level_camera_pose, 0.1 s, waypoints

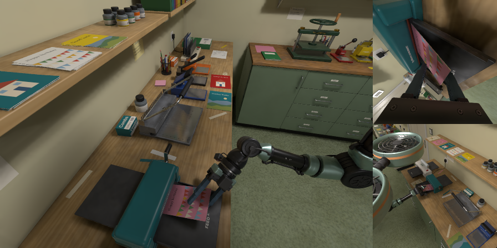R 45 553 241, -62 64 -45, 77 59 -22, 43. Camera 616, 1 66 75, 100 -2 0
R511638310438564455577559478043

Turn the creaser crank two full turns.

R517638309438564455577559478043
